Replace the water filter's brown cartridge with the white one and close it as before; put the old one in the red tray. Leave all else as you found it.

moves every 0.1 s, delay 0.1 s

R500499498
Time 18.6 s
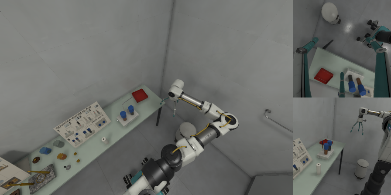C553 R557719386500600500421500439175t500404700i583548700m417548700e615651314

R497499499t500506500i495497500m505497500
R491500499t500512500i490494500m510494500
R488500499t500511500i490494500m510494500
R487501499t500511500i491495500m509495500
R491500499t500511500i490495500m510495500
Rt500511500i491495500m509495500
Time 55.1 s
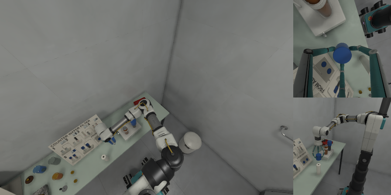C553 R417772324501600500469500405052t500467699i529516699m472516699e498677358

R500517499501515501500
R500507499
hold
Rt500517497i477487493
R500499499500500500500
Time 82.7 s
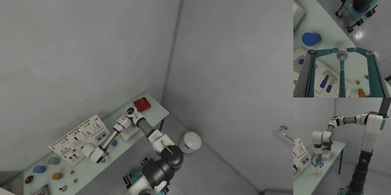C553 R406769289500600500447500415033t500478698i520512699m480512699e476679345

hold
R501486499i477485491m524486491
R502473501
R508460511
R515456522t500518495i476485491m525485491
R524458535
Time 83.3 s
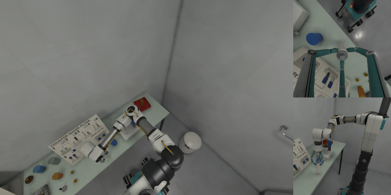C553 R407761290500600500447500415033t500478698i520512699m480512699e478675347

R530464542t500518494i475484490m526485490
R533468547t500519494i474484490e547477527
R533470548t500520494m527484489e550477525
R532470548i474483489e550479521
R532470547e551479518
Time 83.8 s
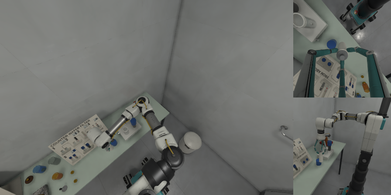C553 R421744311499600500447500415033t500478698i520512699m480512699e501663361

R532469548
R533470547t500519494i474484490m526485490
R533470547
R533470547
R530472544
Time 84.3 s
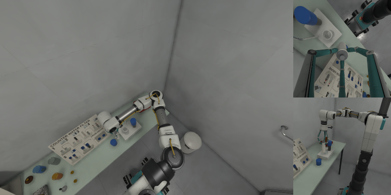C553 R434732331500600500447500415033t500478698i520512699m480512699e519656365

R527477539
R519490528
R512503517
R505507507
hold
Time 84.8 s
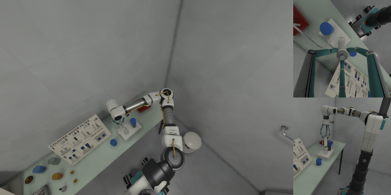C553 R445725347500600500447500415033t500478698i520512699m480512699e534653366

hold
hold
R504506499
R507513500e512504500
R507517500
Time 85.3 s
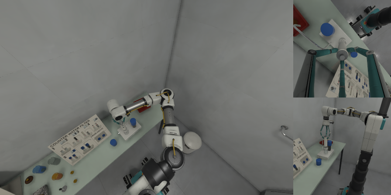C553 R446726348500600500447500415033t500478698i520512699m480512699e535654366

R504516499
R501520499
R500527498
R500536499
R502549500t500521493i470481487m529481487
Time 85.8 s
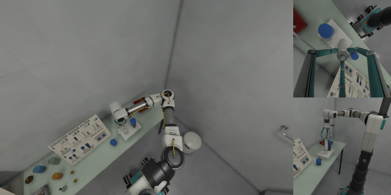C553 R447734348499600501447500415032t500480697i520513699m481513699e536658366

R503550502t500523492i466480485m532478485
R504545502t500524492i462479484m534476484
R504537501t500527490i456475479m540472479
R504531501t500528489i453474477m543469477
R501514500i455477479m542473479
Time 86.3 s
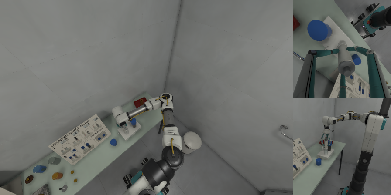C553 R448752349500600500447500415032t500482696i523511699m480515698e537667366

Rt500528489i457478480m540474481
R501500499
Rt500527490i458479481m538474482
Rt500526490i459479482m537475482
Rt500520493i469484488m529481488
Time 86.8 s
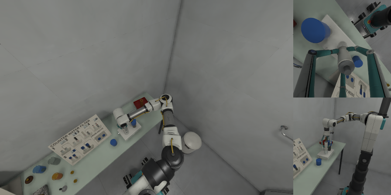C553 R448756348500600500447500415032t500483696i523511699m481515698e537669365

Rt500507498i489494497m510493497
Rt500499500i501500500m500500501
Rt500499500i501501500m499500500
Rt500498500i501501500m499500500
Rt500498500i501501500m499501500
Rt500493501i504503500m495502500
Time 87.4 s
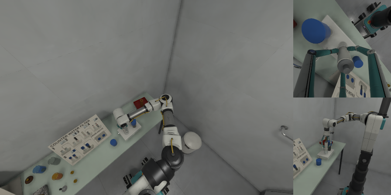C553 R448756348500600500447500415037t500480697i525512699m478517699e537669365

Rt500491501i504503500m494501500
Rt500492502i502503500m495499500
Rt500495501
R499498498t500497501
R498492495e500492501
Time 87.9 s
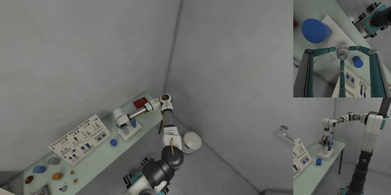C553 R448756348500600500447500415051t500469699i529516699m472517699e537669365

R498484492e499490501
R497474492
R498468494
R498470496
R499475497
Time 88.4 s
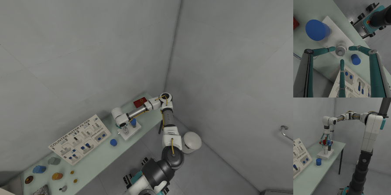C553 R447748346500600501447500415052t500467699i529516699m472517699e536665365

R499485497
R500492498
hold
hold
hold
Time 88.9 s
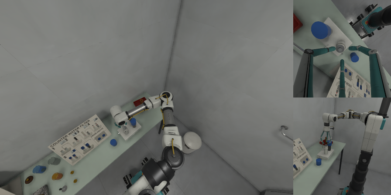C553 R447742346500600500447500415052t500467699i529516699m472517699e536662366

R498488497500492500500t500497500i503502500m497501500
R496479496500484500500t500491500i508505500m492504500
R493476493500478500500t500489500i509506500m490505500
R489482490500475500500
R481494485500471500500e481496500
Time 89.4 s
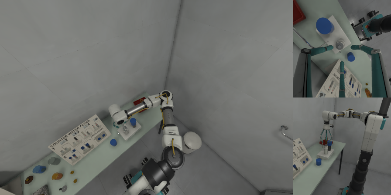C553 R445736344500600500464500407072t500457699i537521699m463521699e534659366

R474507479500468500500e471502499
R466520473500466500500e463508498
R462528470500465500500
R460534469500464500500
R461536469501463500500
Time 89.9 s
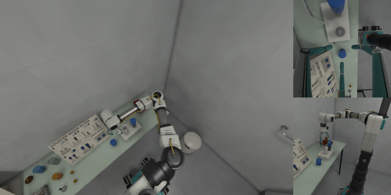C553 R432742334500600500515500401075t500456699i538522699m462522699e520660365

R464541471501461501500
R469545475500461501500
R477550481500461501500
R484550487500464501500
R492542492500471501500e490518493
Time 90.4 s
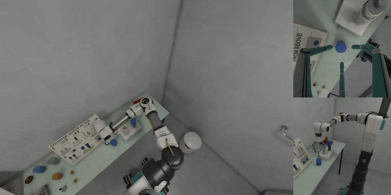C553 R418762324501600500568499427075t500456699i538522699m462522699e501671360

R497531496500480501500
R499517498500489501500
hold
hold
hold
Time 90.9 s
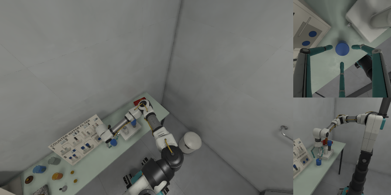C553 R417773323500600500584500446075t500456699i538522699m462522699e498677358

R500499498
R500501498t500501500i499499500m501500500
R500508499
R500516499
R500524499
R500527500
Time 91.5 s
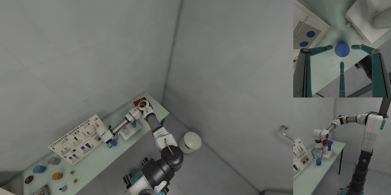C553 R417777323500600500584500445074t500457699i537522699m462522699e498678358

R500525500
R501520500
R500511499
hold
hold
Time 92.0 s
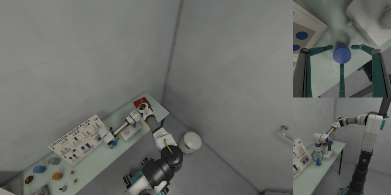C553 R417786323500600500584500445074t500457699i537521699m462522699e498684356

Rt500503500i498499500m502499500
Rt500508500i493496500m507496500
R500499499t500503500i496497500m504497500
Rt500516497i480488496m520488496
Rt500504500i497499500m503499500
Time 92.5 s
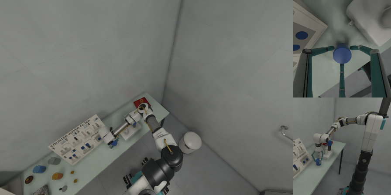C553 R417786323500600500584500445060t500463699i532518699m468518699e498684356

Ri497499500m503499500
Rt500515497i479489495m521489495
Rt500529491i463479486m537478486
Rt500533489i458476482m542476482
Rt500527492i464479486m536478486
Rt500523494i468480488m533479488
